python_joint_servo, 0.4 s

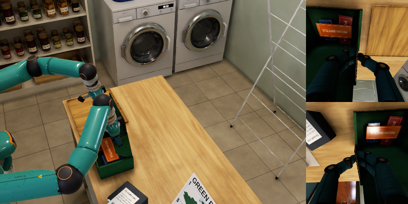R joints 94 42 -60 79 80 -96 -36, 574 -110 1040, 19 0 -98, 0 100 0, 0, tips 0 -8 145, 12 6 146, -12 9 147. L joints 93 42 -60 77 80 -96 -37, 576 111 1036, 18 0 -98, 1 100 0, 0, tips 0 8 145, 12 -7 147, -12 -8 146. Torso joints 478. Base. Camera 334 -995 2044, 31 69 -65, 91 -40 0
right.servo_j([1.634, 0.734, -1.041, 1.370, 1.394, -1.682, -0.623])
right.gripper.move(0.000)
right.move_thumb(0.000, -0.008, 0.145)
right.move_index(0.012, 0.006, 0.146)
right.move_middle(-0.012, 0.009, 0.147)
left.servo_j([1.632, 0.727, -1.045, 1.350, 1.397, -1.676, -0.645])
left.gripper.move(0.000)
left.move_thumb(0.000, 0.008, 0.145)
left.move_index(0.012, -0.007, 0.147)
left.move_middle(-0.012, -0.008, 0.146)
torso.move(0.478)
base.move(0.000, 0.000, 0.000)

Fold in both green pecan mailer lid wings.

right.servo_j([1.518, 0.869, -1.109, 1.874, 1.070, -1.542, -0.168])
right.move_thumb(0.000, 0.005, 0.139)
right.move_index(0.012, 0.000, 0.143)
right.move_middle(-0.012, -0.003, 0.142)
left.servo_j([1.498, 0.867, -1.089, 1.868, 1.070, -1.538, -0.194])
left.move_thumb(0.000, -0.004, 0.139)
left.move_index(0.012, 0.002, 0.143)
left.move_middle(-0.012, -0.001, 0.143)
